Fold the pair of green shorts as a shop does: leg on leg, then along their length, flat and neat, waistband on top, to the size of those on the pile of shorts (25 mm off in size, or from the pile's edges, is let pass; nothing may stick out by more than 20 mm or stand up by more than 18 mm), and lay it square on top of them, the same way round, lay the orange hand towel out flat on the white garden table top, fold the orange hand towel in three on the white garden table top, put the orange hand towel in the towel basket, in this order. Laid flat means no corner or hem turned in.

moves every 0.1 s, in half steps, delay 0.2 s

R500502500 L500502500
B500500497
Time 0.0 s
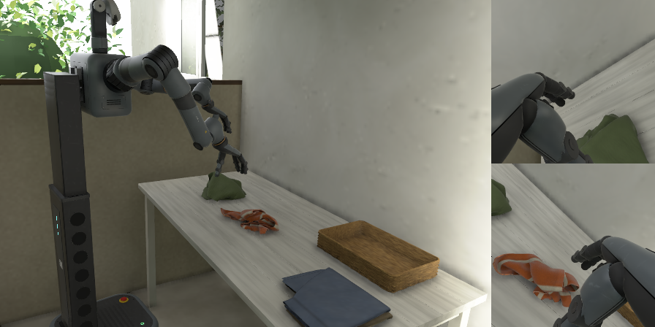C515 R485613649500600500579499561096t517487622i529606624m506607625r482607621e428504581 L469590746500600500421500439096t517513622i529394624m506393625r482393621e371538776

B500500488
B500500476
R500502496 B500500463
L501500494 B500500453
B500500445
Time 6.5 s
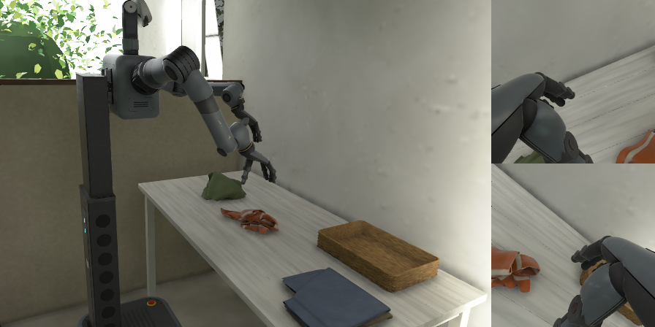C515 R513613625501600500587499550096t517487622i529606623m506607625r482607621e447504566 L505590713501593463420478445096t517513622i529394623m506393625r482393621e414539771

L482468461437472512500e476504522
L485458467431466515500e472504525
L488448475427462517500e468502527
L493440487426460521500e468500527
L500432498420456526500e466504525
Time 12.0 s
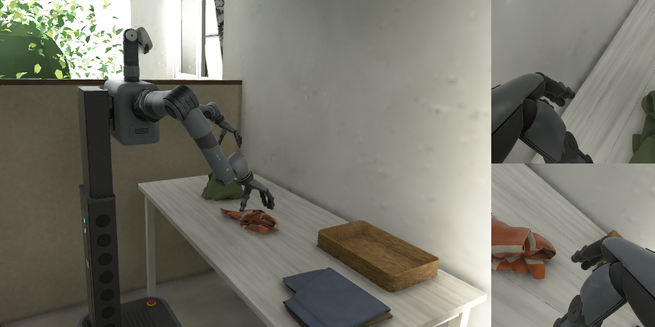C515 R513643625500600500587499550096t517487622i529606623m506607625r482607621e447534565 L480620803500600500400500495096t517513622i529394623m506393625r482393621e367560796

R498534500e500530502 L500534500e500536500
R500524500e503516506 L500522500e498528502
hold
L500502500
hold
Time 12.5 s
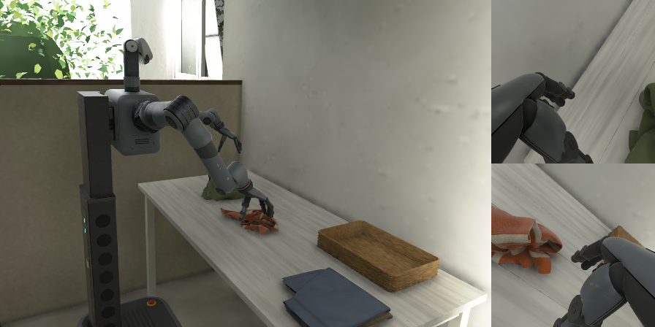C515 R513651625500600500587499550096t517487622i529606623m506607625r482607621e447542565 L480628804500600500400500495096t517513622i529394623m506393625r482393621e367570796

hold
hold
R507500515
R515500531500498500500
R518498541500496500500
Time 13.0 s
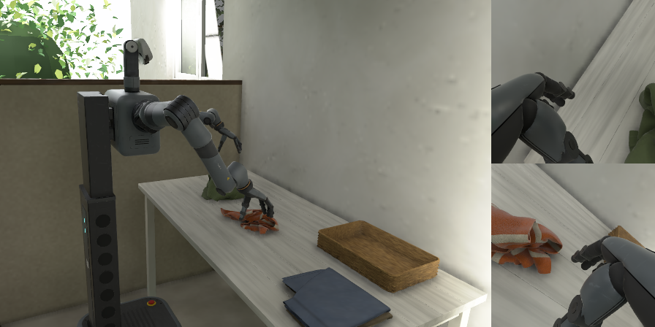C515 R513651625500600500587499550096t517487622i529606623m506607625r482607621e447542566 L480628803500600500400500495096t517513622i529394623m506393625r482393621e367570796

R519500548500496500500
R521500552500496500500
R521500552498494500500
R521500552498494500500
R523500550500494500500
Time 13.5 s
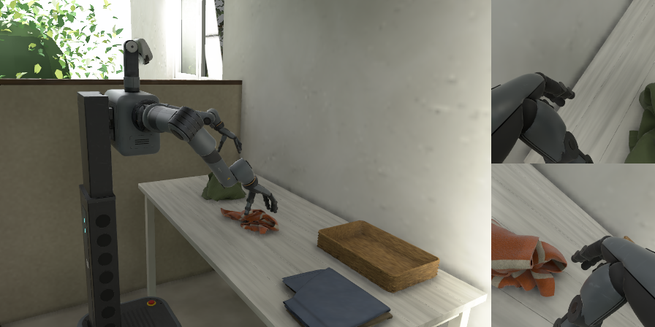C515 R518650638500600501585500553096t517487622i529606623m506607625r482607621e450551566 L480628803500600500400500495096t517513622i529394623m506393625r482393621e367570796

R522504544500494500500
R520510540
R517524537500498498500
R517546531
R512558523
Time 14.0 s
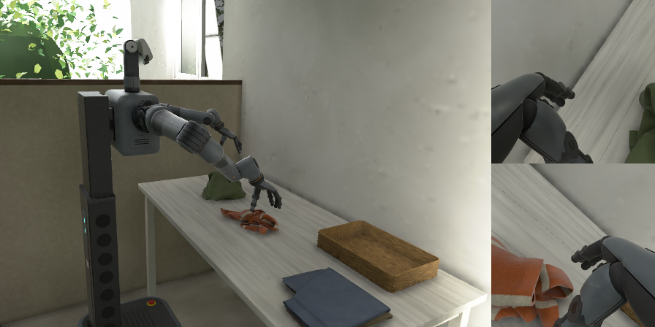C515 R524651651499600500582501557096t517487622i529606623m506607625r482607621e456563570 L480628804500600500400500495096t517513622i529394623m506393625r482393621e367570796

R505560512
R502556502
R498554500
R498552500
R500550500
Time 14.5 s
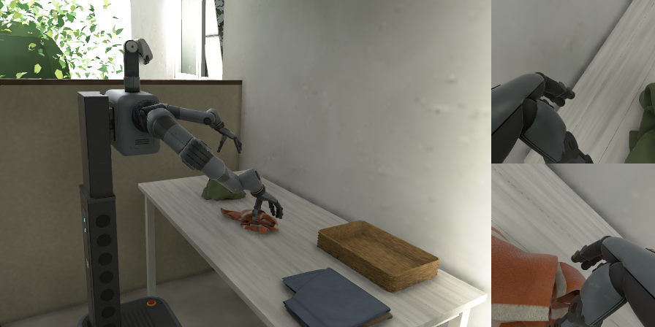C515 R526666655500600500582500557096t517487622i529606623m506607625r482607621e458578575 L480628804500600500400500495096t517513622i529394623m506393625r482393621e367570796

R500540500
R498522500
hold
hold
hold
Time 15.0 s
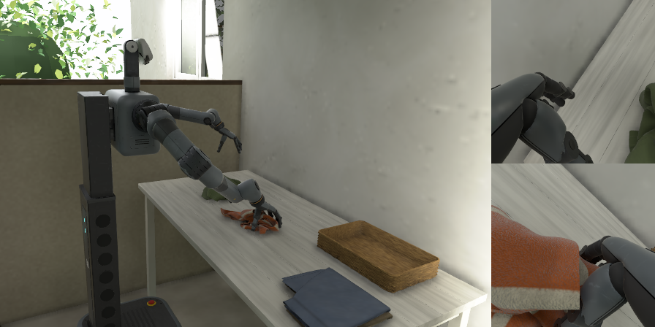C515 R526676655500600500582500557096t517487622i529606623m506607625r482607621e457586578 L480628804500600500400500495096t517513622i529394623m506393625r482393621e367570796

hold
Rt500501501i500499501m500498500r500498500
Rt500504501i500496501m500495500r500495500
hold
Rt500507501i499492501m500495500r500495500
Rt500509501m500495500r500495500
Rm500495500r500495500
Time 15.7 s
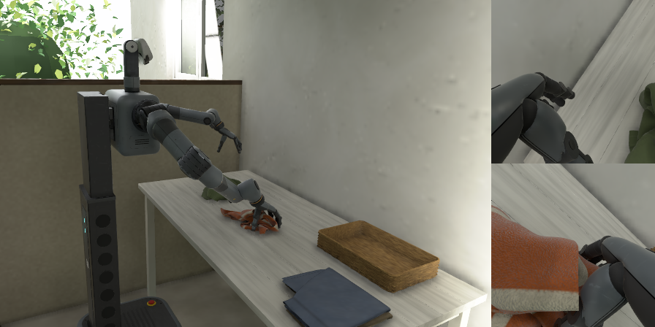C515 R526675655500600500582500557095t517491623i529602624m506603625r482602621e456586578 L480628804500600500400500495096t517513622i529394623m506393625r482393621e367570796

Rt500506500i500496500m500495500r500495500
Rt500505500i500496500m500495500r500495500
Rt500505500m500495500r500495500
Rt500506500i500496500m500495500r500495500
Rt500506500i500496500m500495500r500495500
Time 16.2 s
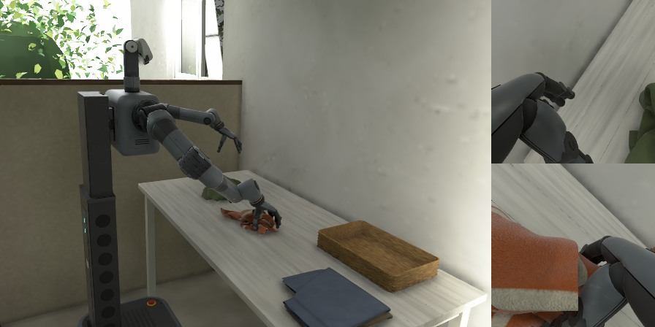C515 R526675655500600500582500557076t517501624i528593625m506595625r483594621e457586578 L480628804500600500400500495096t517513622i529394623m506393625r482393621e367570796

Rt500505500m500495500r500495500
Rt500505500i500496500m500495500r500495500
Rt500505500i500496500m500495500r500495500
Ri500496500m500495500r500495500
Rt500504500i500496500m500495500r500495500
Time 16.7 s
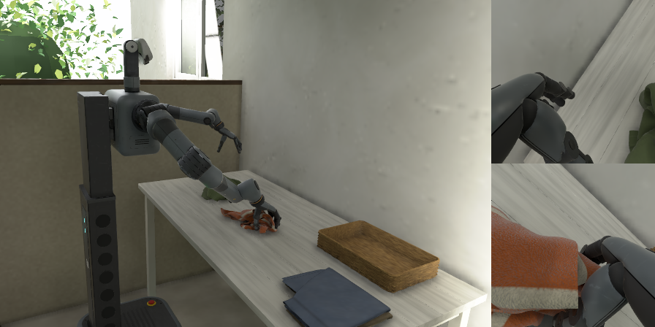C515 R526675655500600500582500557063t517508624i527588625m506587625r484587621e457586578 L480628804500600500400500495096t517513622i529394623m506393625r482393621e367570796

Rt500504500i500496500m500495500r500495500
Rt500504500i500496500m500495500r500495500
Rt500504500i500496500m500495500r500495500
Rt500504500i500495500m500495500r500495500
Rt500504500i500495500m500495500r500495500
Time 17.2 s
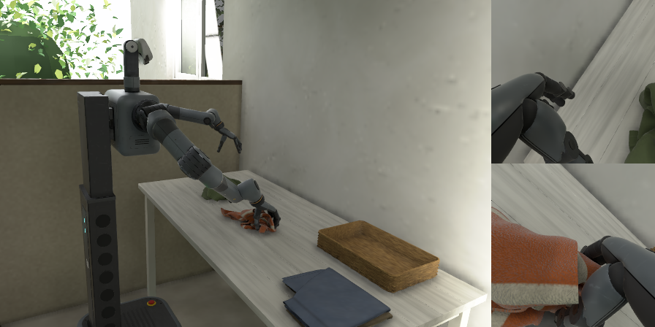C515 R526675655500600500582500557051t517513624i527582625m506580625r484580621e457586578 L480628804500600500400500495096t517513622i529394623m506393625r482393621e367570796

Rt500504500i500495500m500495500r500495500
Rt500504500i499495500m500495500r500495500
Rt500504500i499494500m500495500r500495500
Rt500504500i499494500m500495500r500495500
Rt500505500i499494500m500495500r500495500
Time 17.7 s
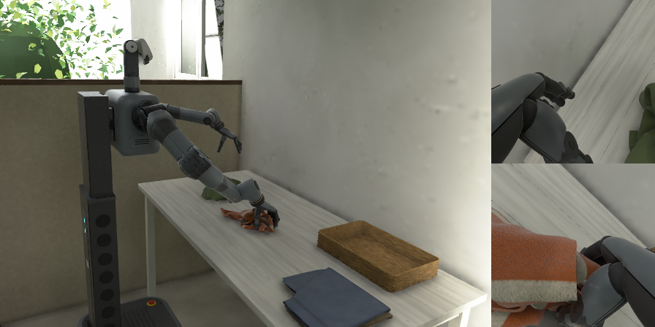C515 R526675655500600500582500557040t517517624i526575625m506573625r485572621e457586578 L480628804500600500400500495096t517513622i529394623m506393625r482393621e367570796

Rt500505500i499494500m500494500r500495500
Rt500505500i499493500m500494500r500495500
Rt500506500i499493500m500494500r500495500
Rt500507499i499493499m500493499r500495500
Rt500507499i499492499m500493499r500495500
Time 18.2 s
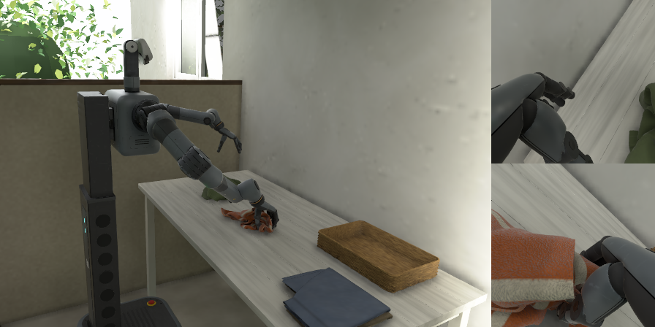C515 R526675655500600500582500557029t517521624i525566625m506567625r486565621e457586578 L480628804500600500400500495096t517513622i529394623m506393625r482393621e367570796

Rt500502499i499492499m500493499r500495500
Rm500493499r500494500
Ri500498499m500493499r501494500
Rm500493499r501494500
Rm500493499r501494499
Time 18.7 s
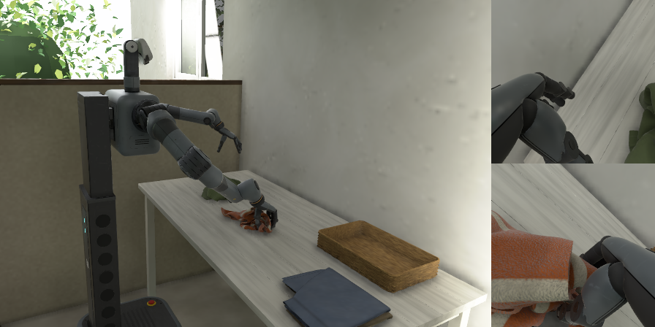C515 R526675655500600500582500557024t516519624i525559625m506560626r486558621e457586578 L480628804500600500400500495096t517513622i529394623m506393625r482393621e367570796

Rm500492499r501494499
Rt501509499i500497499m500496498r500498499
Rt501516498i499493498m500495497
Rt502522496i499490497m500494496
Rm500493496r500499500
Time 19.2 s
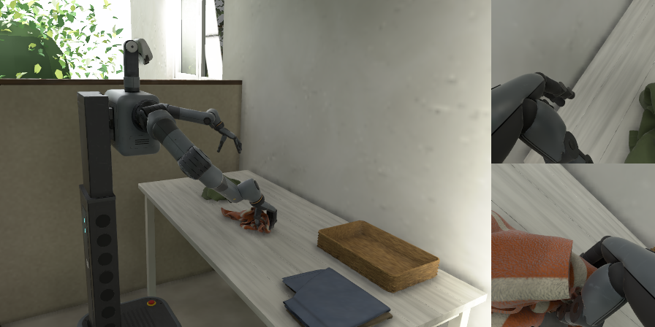C515 R526675655500600500582500557023t517519624i525559624m506557626r487552621e457586578 L480628804500600500400500495096t517513622i529394623m506393625r482393621e367570796

Rt501519496i499491498m500492497r500498500
hold
Rt502519496r500497500
Ri499491497m500491497r500497500
Rt502520495m500491496r500496499
Ri499490497m500490496
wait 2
Rt502521495i499490496
R503502494
